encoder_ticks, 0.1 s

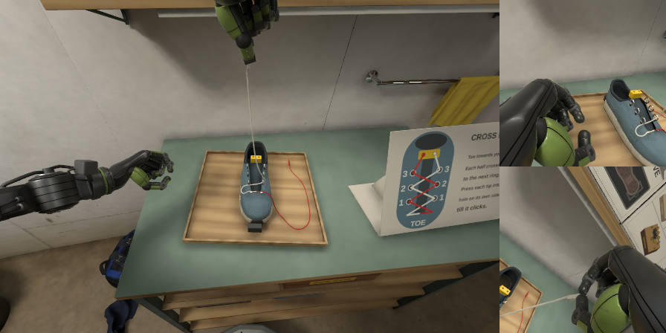R joints 133 7 -90 88 80 -102 69, 467 7 458, 21 -30 -93, 98 1 22, 0, tips 17 37 107, 19 52 109, 7 45 63, -10 43 56, -22 42 51. L joints 119 78 -141 121 29 -2 107, 458 209 175, 14 -75 -65, -98 0 -21, 3, tips 17 -34 106, 18 -60 108, 6 -43 74, -10 -40 66, -22 -39 59. Torso joints 381. Base. Camera 102 5 572, 71 1 -71, 2 -100 0
3562,2128,1022,3045,2956,890,2834,0,17,37,107,19,52,109,7,45,63,-10,43,56,-22,42,51,3408,2936,439,3428,2380,2025,3267,3,17,-34,106,18,-60,108,6,-43,74,-10,-40,66,-22,-39,59,381,0,0,2048

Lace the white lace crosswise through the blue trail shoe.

3526,2064,1024,2967,2939,944,2843,0,20,56,94,23,35,95,7,45,63,-10,43,56,-21,42,50,3393,2936,453,3426,2377,2024,3268,3,17,-34,106,18,-60,108,6,-43,75,-10,-40,66,-21,-39,59,382,0,0,2048
